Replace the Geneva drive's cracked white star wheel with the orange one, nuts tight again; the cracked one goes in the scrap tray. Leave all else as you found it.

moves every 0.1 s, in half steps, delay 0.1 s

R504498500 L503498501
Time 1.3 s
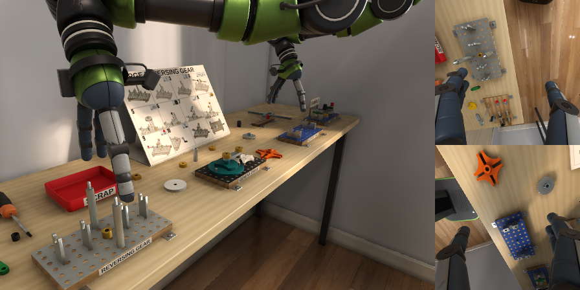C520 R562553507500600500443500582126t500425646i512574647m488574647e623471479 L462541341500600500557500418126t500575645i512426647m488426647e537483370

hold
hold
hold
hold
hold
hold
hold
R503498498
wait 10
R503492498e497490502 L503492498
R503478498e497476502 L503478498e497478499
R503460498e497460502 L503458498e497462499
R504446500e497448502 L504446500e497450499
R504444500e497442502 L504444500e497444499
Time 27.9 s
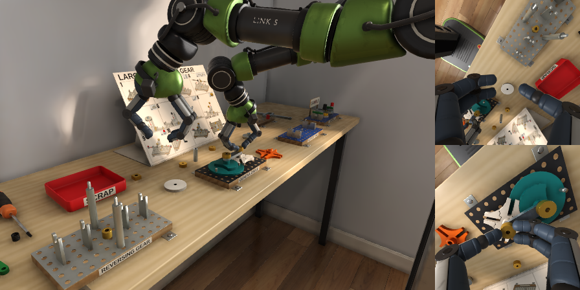C520 R517577454499600500414499449015t500484628i512516629m488516630e580486441 L472547388500600500401500514033t500526630i512476631m488476631e564490341

R503502501502340499500t500504500i500493497
R501502502502340499500
R503502501503340501500
R503502501503340501500
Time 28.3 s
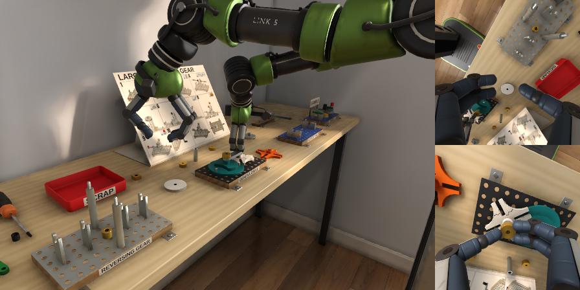C520 R517577454500600499487499401016t500483628i512516629m488516630e593490439 L472547388500600500401500514033t500526630i512476631m488476631e563490341

R503502501503342501500
R503502501503354501500
R503502501502370503500
R503502501502388503500t500504499i500494496m500496498
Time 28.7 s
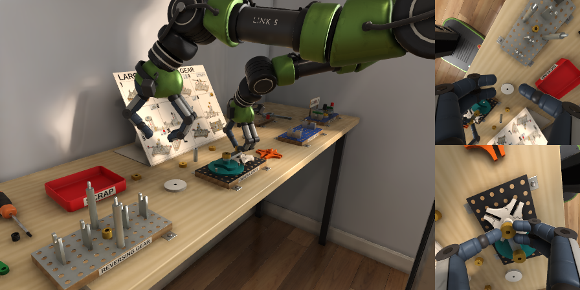C520 R517577454501600500573499432015t500483629i512516629m488516630e610492439 L472547388500600500401500514033t500526630i512476631m488476631e563490341

R503502501502446503500t500502499i500498498m500498499
R503502501501512502500t500499500i500501500m500501500
R503502501501570502500t500498500i500502500m500502500
R503502501498608501500t500497500i500504500m500503500
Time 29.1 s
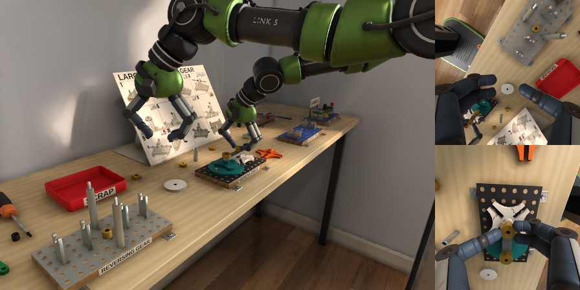C520 R517577454500600500580500440018t500481629i512516629m488517630e612492439 L472547388500600500401500514033t500526630i512476631m488476631e563490341

R503502501500634500500t500496500i500505500m500505500
R501500502501648502500t500494500i500507501m500507500
R500496500503656501500t500494500
R500496500503658501500t500496500
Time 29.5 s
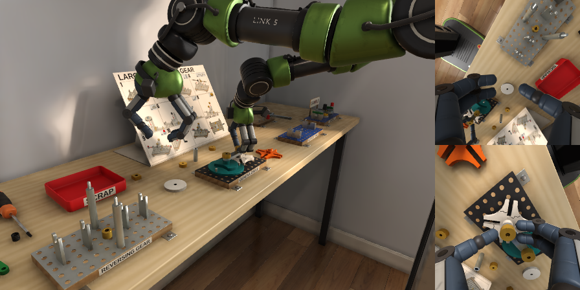C520 R518578454499600499514499401030t500475629i512523630m488523630e601491439 L472547388500600500401500514033t500526630i512476631m488476631e563490341

R500496500502658499500t500499501m500502501
R502498499501658497500
R502496499499658498500
R503496498499658498500
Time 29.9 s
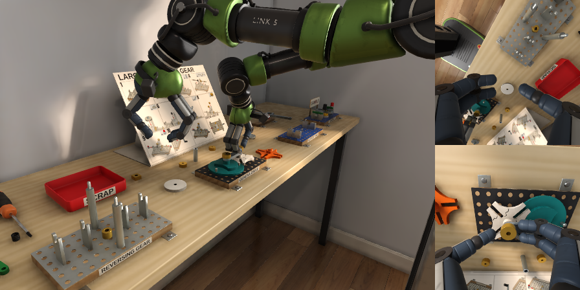C520 R517578454499600500431499428033t500474630i512524630m488525631e585487439 L471547388500600500401500514033t500526630i512476631m488476631e564490341

R503496501499656498500
R503498501497656499500
R503498501497656499500
R503498498497658499500
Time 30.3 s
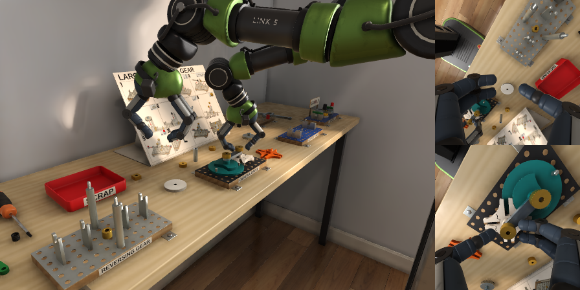C520 R517578454499600501400499497033t500474630i512524630m488525631e578485443 L471547388500600500401500514033t500526630i512476631m488476631e564490341

R502498499499658498500
R502498499498658501500
R502498499498656501500
R503498498498656501500
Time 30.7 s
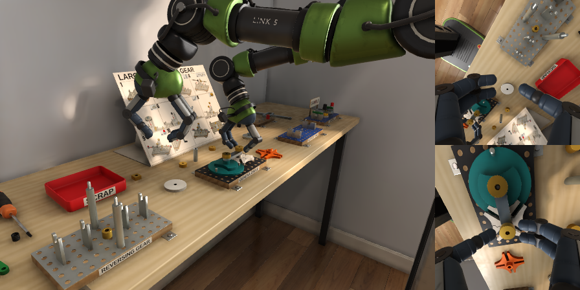C520 R517578454499600501436499577033t500474630i512524630m488525631e581486447 L471547388500600500401500514033t500526630i512476631m488476631e564490341

R503498498498656501500
R502500499498658501500
R502500499498658501500
R502500499499658503500
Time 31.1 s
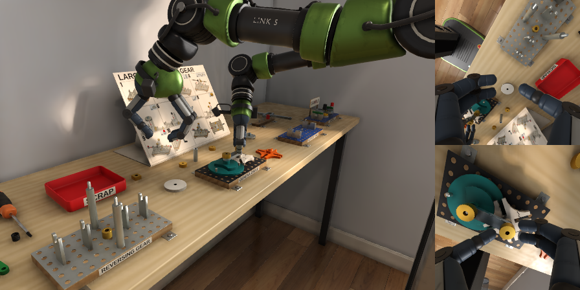C520 R517578454501600501531499595033t500474630i512524630m488525631e598490444 L472547388500600500401500514033t500526630i512476631m488476631e564490341

R502498499499656503500t500503500i500498501m500497500
R502498499500644504500t500511500i500490501m500489500
R500498500502626503500t500512500i500488501m500488500
R500498500502610503500t500502499i500498499m500498499
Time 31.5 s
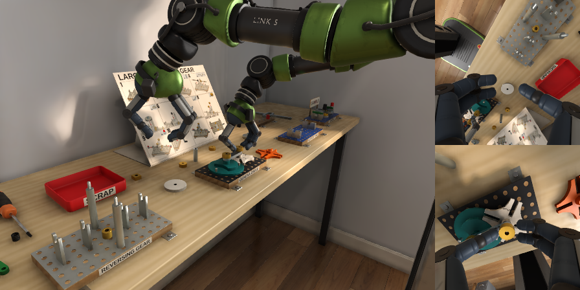C520 R517578454501600500591499541019t500481631i512517631m488517631e611492440 L472547388500600500401500514033t500526630i512476631m488476631e564490341

R500500500501578502500t500503497i500500498m500500498
R501500502502544503500t500505495i500500497m500499497
R503498501501518502500t500507495i500497498m500497498
R503498501t500508496i500495498m500495498
